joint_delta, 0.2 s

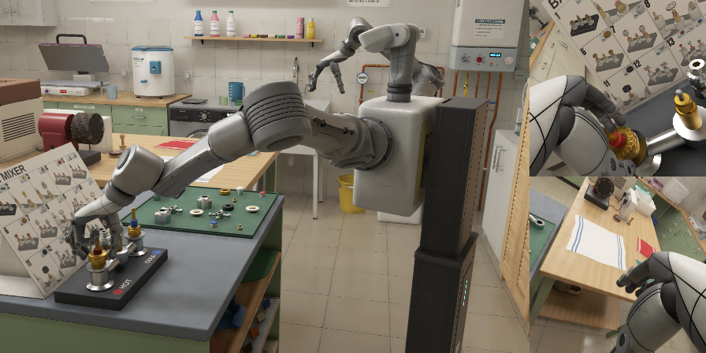R joints 27 98 16 111 -84 93 -150, 445 -400 1238, 0 0 -100, 100 0 0, 104, tips 9 -10 133, 25 112 135, 7 113 135, -11 113 131. L joints 69 114 -97 115 57 -35 69, 499 653 975, 0 0 -100, -89 -46 0, 45, tips 14 -20 134, 25 -81 135, 7 -81 135, -11 -43 71. Torso joints 697. Base. Camera -352 1361 1464, 49 -82 -28, -86 -52 2

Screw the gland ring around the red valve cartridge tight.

R500500499500500499500500 L501465520523440310768500t500500500i500500500m500500500r500500500
